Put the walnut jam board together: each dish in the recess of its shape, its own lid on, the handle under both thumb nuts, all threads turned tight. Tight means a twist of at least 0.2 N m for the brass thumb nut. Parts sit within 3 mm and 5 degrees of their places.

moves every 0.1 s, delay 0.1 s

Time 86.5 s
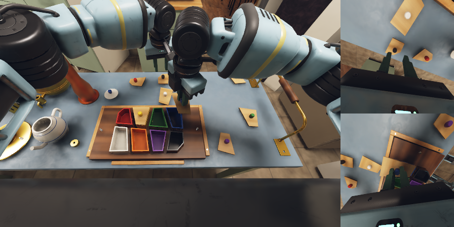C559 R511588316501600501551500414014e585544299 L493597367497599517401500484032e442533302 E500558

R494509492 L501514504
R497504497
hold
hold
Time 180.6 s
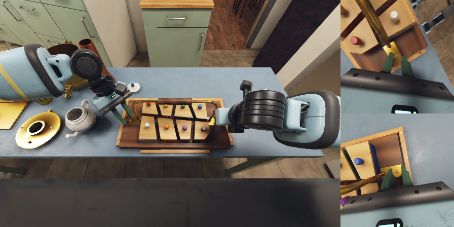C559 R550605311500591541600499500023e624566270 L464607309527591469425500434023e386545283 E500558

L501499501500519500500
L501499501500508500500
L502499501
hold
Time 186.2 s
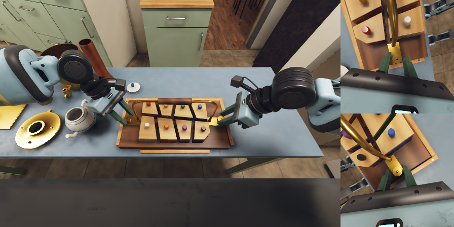C559 R549602311462591516539500592033e635553261 L464603309537591483458500409033e379542277 E500558

R514449498 L487449498e489478489
R527459495 L472458495e484484481
R532475495 L467474493
R529491496 L471491494
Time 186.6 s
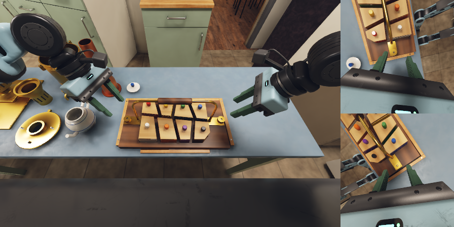C559 R555582309462591516539500592050e638545257 L458583308537592484458500409050e375533272 E500558

R520501498 L481502497
L491503499
R502501500
L500500500
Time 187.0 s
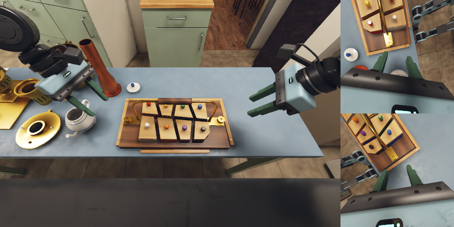C559 R564580308462591516539500592050e642543249 L449581307537591483458500409050e370534266 E500558

hold
hold
hold
hold
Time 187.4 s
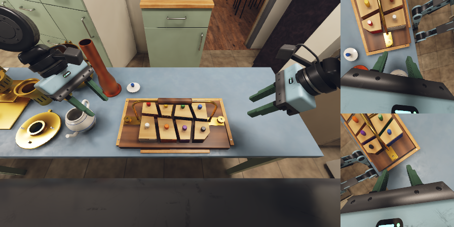C559 R564580308462591516539500592050e642543249 L449581307537591483458500409050e370534266 E500558

hold
hold
hold
hold
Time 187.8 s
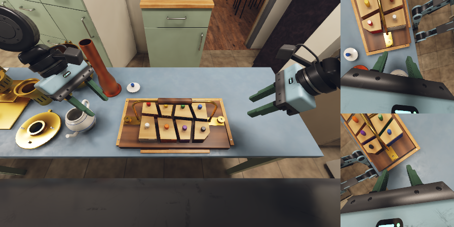C559 R564580308462591516539500592050e642543249 L449581307537591483458500409050e370534266 E500558

done
